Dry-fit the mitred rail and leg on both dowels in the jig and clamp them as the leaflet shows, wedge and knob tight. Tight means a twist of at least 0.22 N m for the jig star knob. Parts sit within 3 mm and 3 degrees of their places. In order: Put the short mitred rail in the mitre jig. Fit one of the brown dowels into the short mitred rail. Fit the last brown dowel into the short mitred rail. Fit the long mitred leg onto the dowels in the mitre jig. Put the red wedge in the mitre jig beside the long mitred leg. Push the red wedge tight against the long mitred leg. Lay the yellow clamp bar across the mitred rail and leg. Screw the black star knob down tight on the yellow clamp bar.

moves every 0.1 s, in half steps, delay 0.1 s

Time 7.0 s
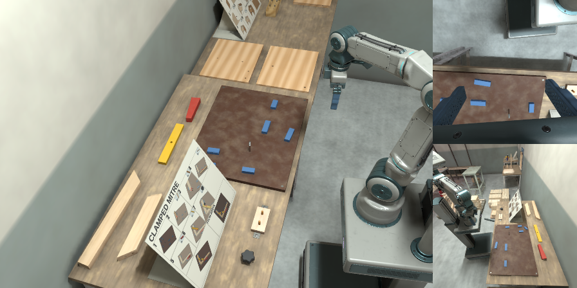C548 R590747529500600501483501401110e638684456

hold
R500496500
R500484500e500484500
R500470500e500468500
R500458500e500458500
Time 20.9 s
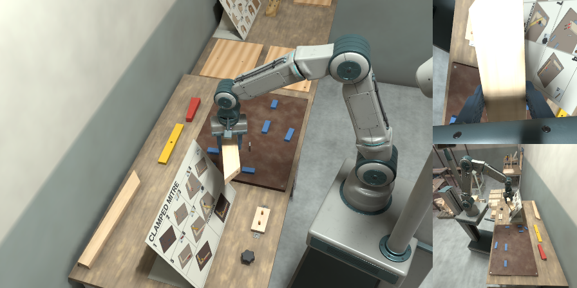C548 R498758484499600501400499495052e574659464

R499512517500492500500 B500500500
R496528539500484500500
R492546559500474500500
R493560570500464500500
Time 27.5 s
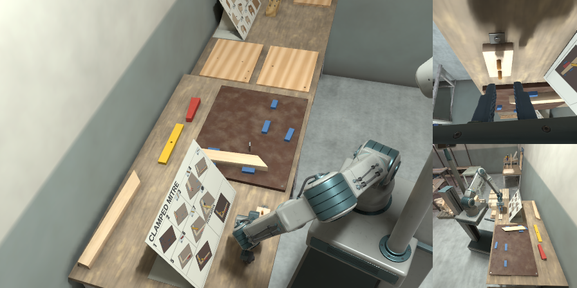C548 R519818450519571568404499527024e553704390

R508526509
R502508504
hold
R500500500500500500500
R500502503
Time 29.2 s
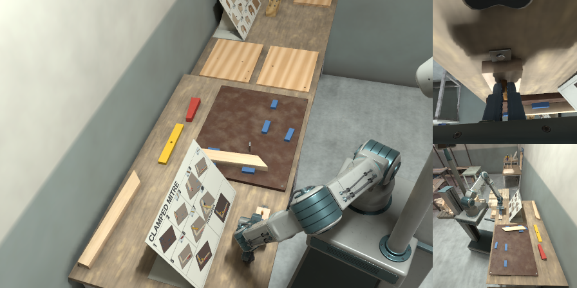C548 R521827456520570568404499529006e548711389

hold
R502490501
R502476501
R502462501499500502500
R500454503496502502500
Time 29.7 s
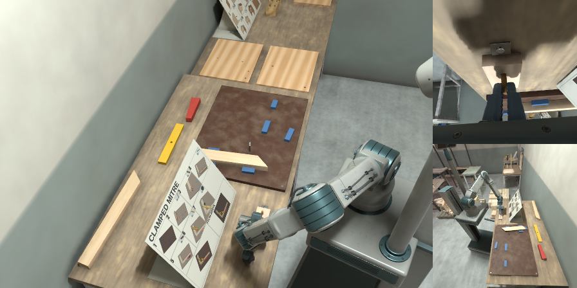C548 R522822456520571568404499529006e550707390

R503444515483508504500
R509438533470516511500
R515440557456522518500
R519446574449526523500
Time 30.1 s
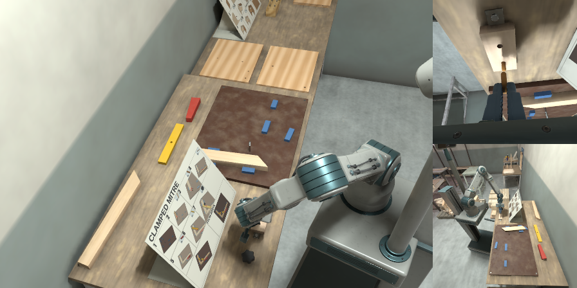C548 R523810462520584550408499539006e551687408

R520456585448526524500
R522464592451526527500e528418675
R524476593458524525500e531446649
R525486592464520524500e527468635
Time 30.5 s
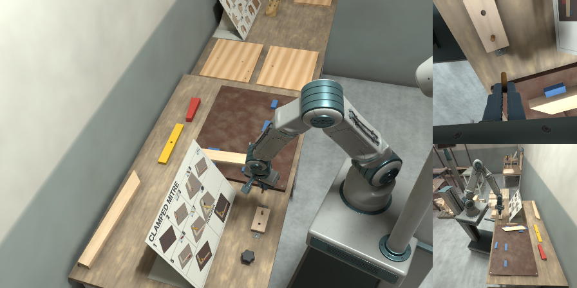C548 R528803481509599515417499556006e556668444

R525496592468518523500e523482629
R528506591471516522500e516496623
R529516590472516524500e507510616
R532526590471518528500e497528618
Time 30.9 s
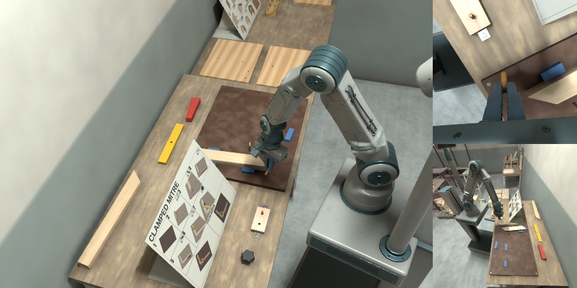C548 R534804500493599492425499566006e559667470

R532536592467520533500e496544632
R529546590466522537500e506560651
R526552584465524541500e520576663
R519554571468526544500
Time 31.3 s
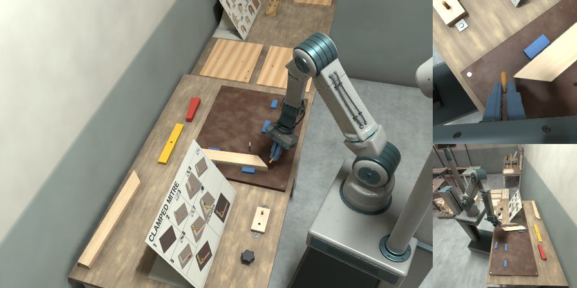C548 R541813519465590472437499578006e560679500

R509556555472524542500
R497552534476520535500
R487544512485514524500
R486528498491506514500
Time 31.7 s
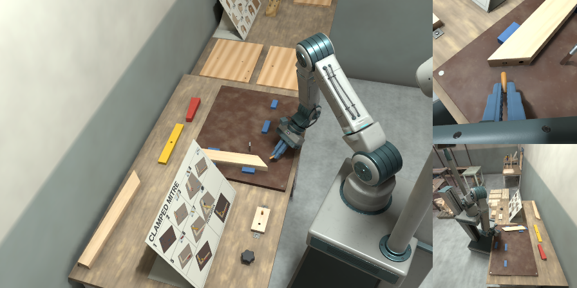C548 R541824527440572465449499586006e566697524

R491512495498502506500
hold
hold
hold
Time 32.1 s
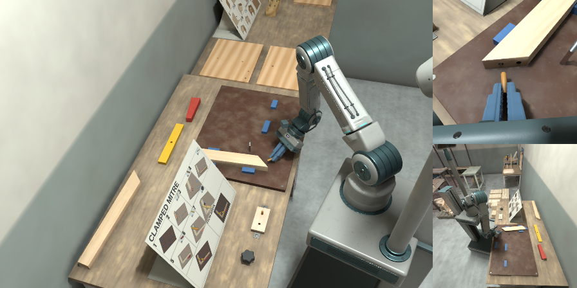C548 R540825526438570465450499587006e567699525

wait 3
R495508493501500496500
R490514487502500491500
R488512487
R486504491
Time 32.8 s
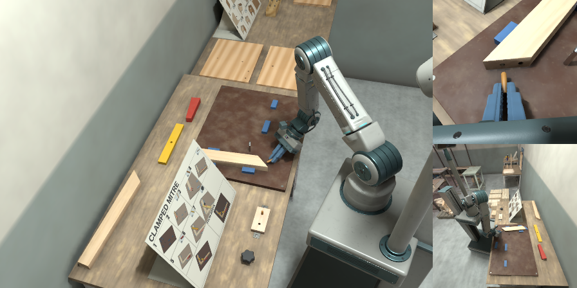C548 R538827525441573466450500587006e564700524

R488500493
R488500493
R486500491
R485500493
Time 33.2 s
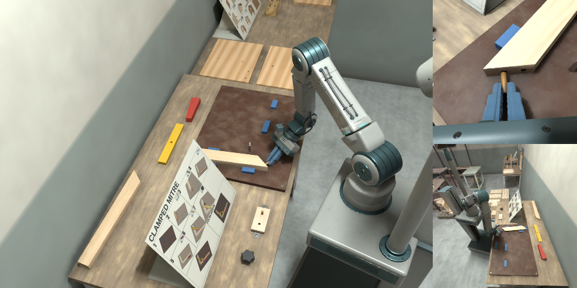C548 R536827523441573466450500587006e563699523

R482500490
R481502489
R488500493
hold
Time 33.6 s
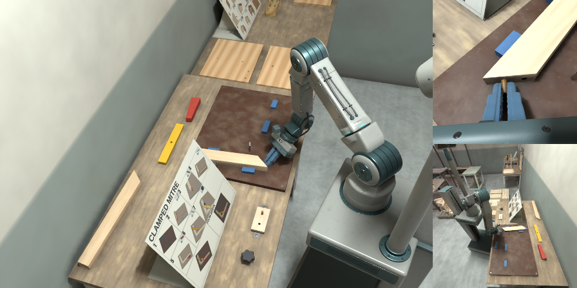C548 R532827521441573466450500587006e561699522

hold
R498500499500498500515
R498500499500498500510
hold
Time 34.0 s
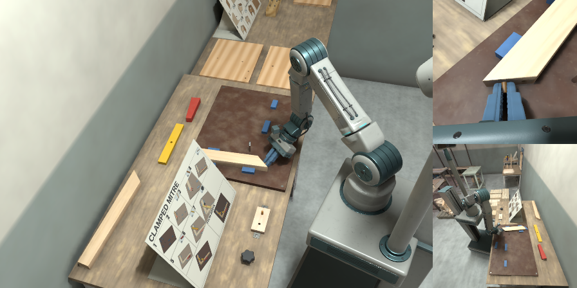C548 R532827521441573466449500586019e561699522

hold
R506496502
R518488510
R528474516
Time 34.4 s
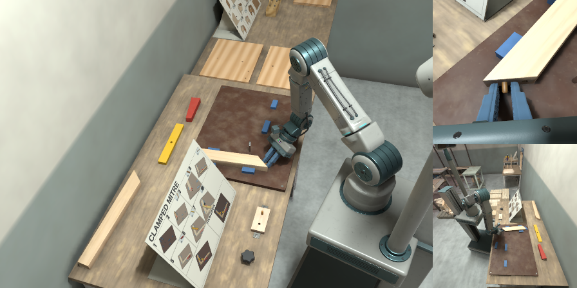C548 R533827522441573466449500586016e562698522

R531456519501500498500
R531440510505498491500
R528428492512494479500
R514434462521490466500
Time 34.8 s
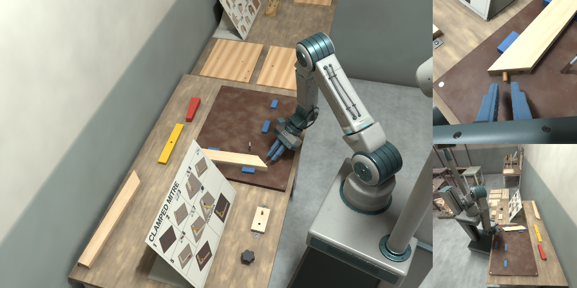C548 R540817524445577467449500586016e566686513

R495454425530486455500
R479478404534484450500
R473494404533486455500e469454366
R472502412531486460508e469476382
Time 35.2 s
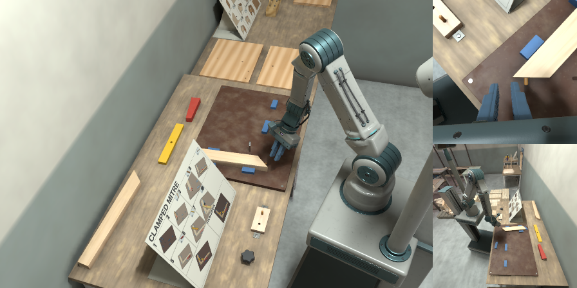C548 R538808509474595482440499580016e561671484

R475502424527488465500e462490387
R476502433526490469500e456504382
R476502438526492472500e455514373
R478500439526492472500e458524363
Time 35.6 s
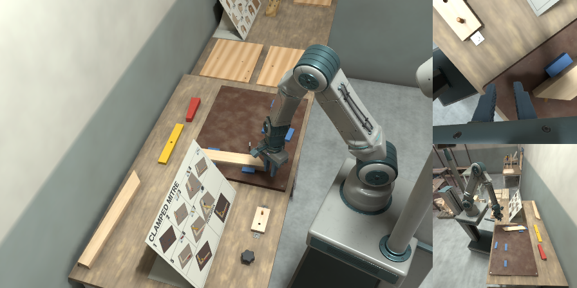C548 R532808493499600500434499575024e552671459

R479500435527490471500e466532354
R475498430529490469500e475542356
R474498426531490469500e485552357
R469504416541486464500e487578338
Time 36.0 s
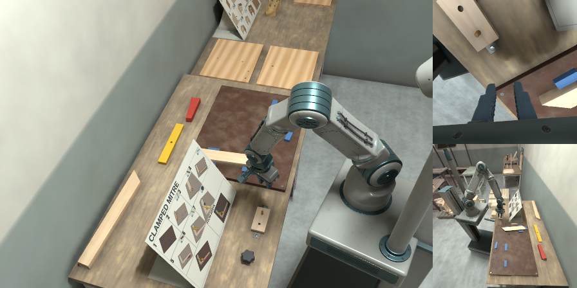C548 R527808479519596520429500570024e547679429

R467514409546484461500e487606332
R476536425544486464500e483622358
R493554455534490471500
R506558490521494481500
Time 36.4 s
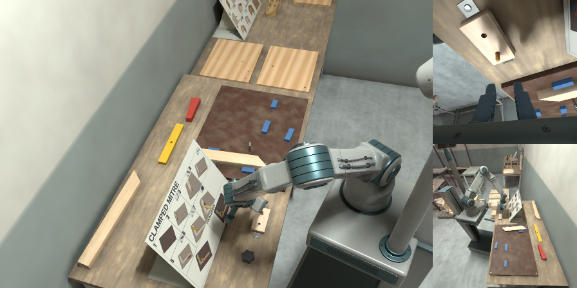C548 R521813463539577551421499562024e544702400

R509548505511496491500
R508528506
R503510503
R502500501500500500500
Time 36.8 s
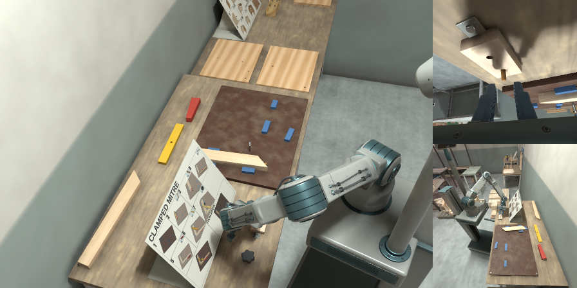C548 R523821463542570557420499560024e541710397

R500500500
hold
hold
R502502501
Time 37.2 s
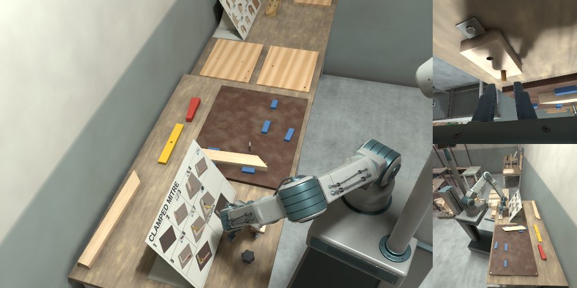C548 R523821463542570557420499560024e541711397

R506512508
R512522513
R513526516
R511522515
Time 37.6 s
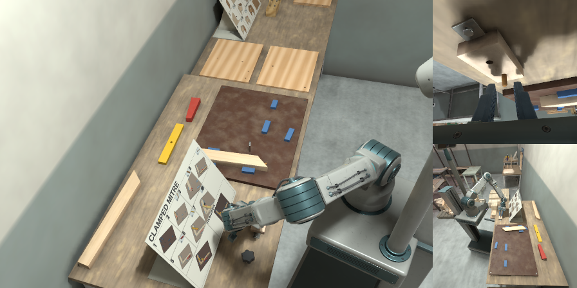C548 R524825465542570557420499560024e539713397

R508514509
hold
R500500500
R500500500499500502476
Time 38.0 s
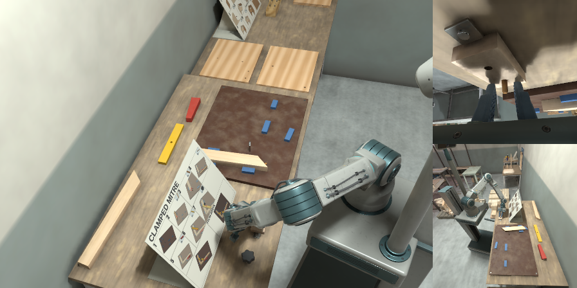C548 R525827466542570557420499560024e539715397

hold
hold
hold
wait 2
R500488500
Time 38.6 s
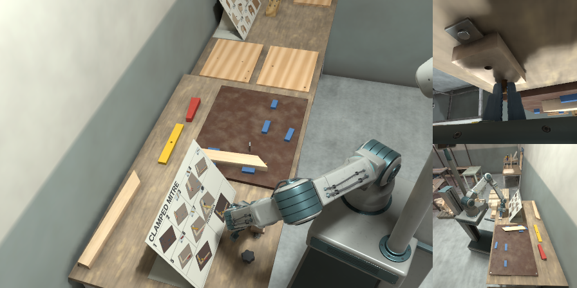C548 R525827466542571557420499560006e539714398

R500474500
R500460500499502502500
R500448503497502503500
R504434517487504510500
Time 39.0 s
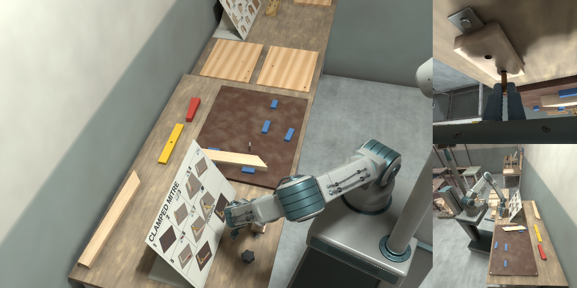C548 R525821466542572556420499560006e542707399

R513428534476508519500
R523448566464512530500
R529474587458514535500
R527496588460514535500e506416664
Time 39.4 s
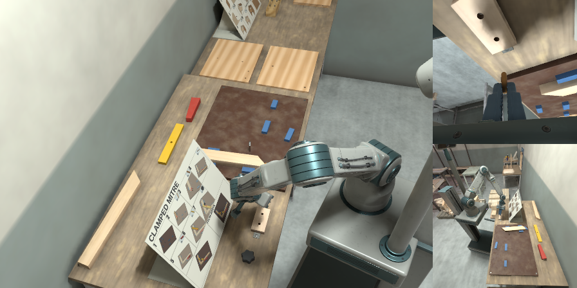C548 R529809476531587538424499565006e546683422

R524506577467510530500e507444647
R521510568471510528500e509462641
R518510562474510528500e520468644
R515508560475508526500e531474644
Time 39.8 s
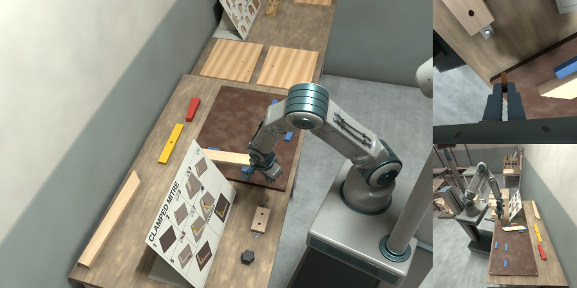C548 R534810492513598513431499572006e548674453

R516506555477508525500e542482637
R516506553478508526500e547490631
R516506555478508526500e554498626
R517506561477508528500e555508622
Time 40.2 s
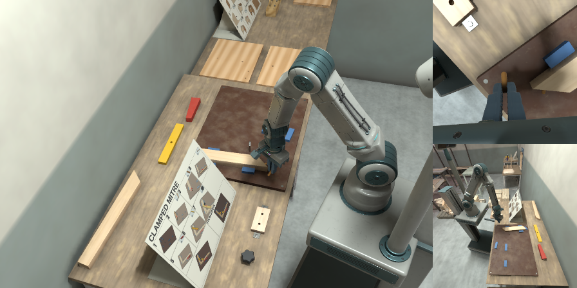C548 R537812504495600497435499576006e557671480

R517508564474508531500e548518608
R517508569474510533500e535528598
R517512582471512541500e541546613
R514518595467514548500
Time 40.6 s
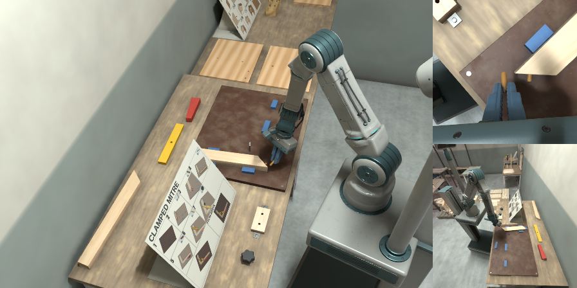C548 R541813517472594480441499581006e566678503

R501534582469514547500
R482548555474512541500
R468550520483508530500
R467542496491504516500
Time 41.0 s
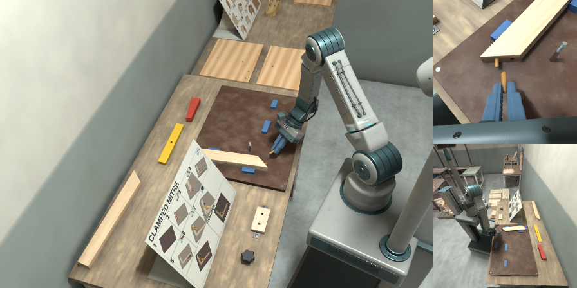C548 R540821532443575466449500586006e574696526

R479524490498502506500
R492510494
R498502499
hold
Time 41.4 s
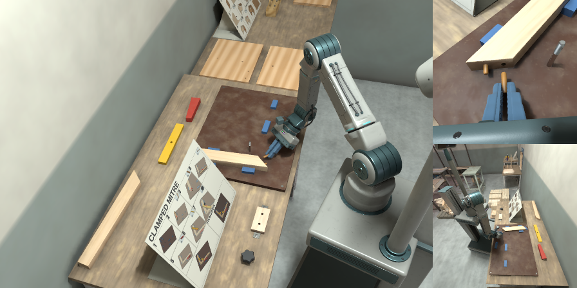C548 R536826531439571465450499587006e573699529

hold
hold
hold
R495506496
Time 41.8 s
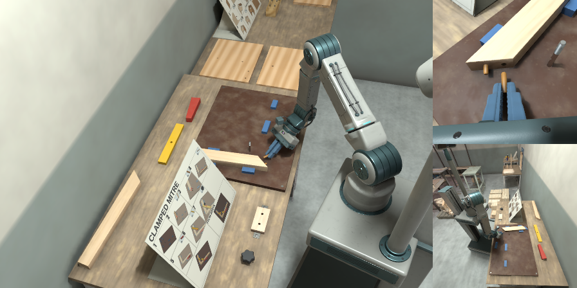C548 R536826531439571465450499586006e573699528

R490510494
R488508493
R487502494
R488500493
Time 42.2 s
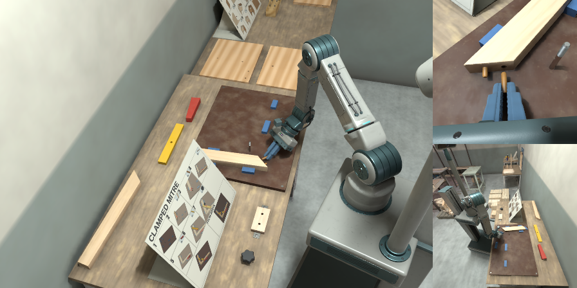C548 R534827530439571465450499586006e572700529

R488500493
R486500491
R484500491
R483500489
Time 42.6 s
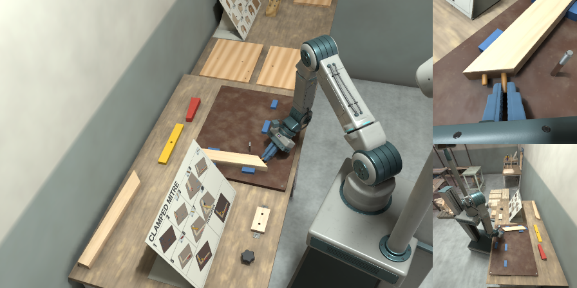C548 R531827528439571465450499586006e570700528

R483500489
hold
hold
hold
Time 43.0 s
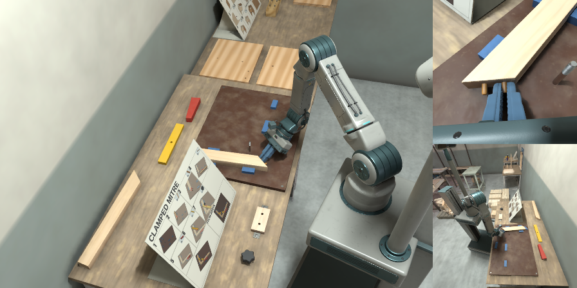C548 R529827527439571466450499587006e569700527

R498500499500498500514
R498500499500498500510
R498500499500500500500
R498500499
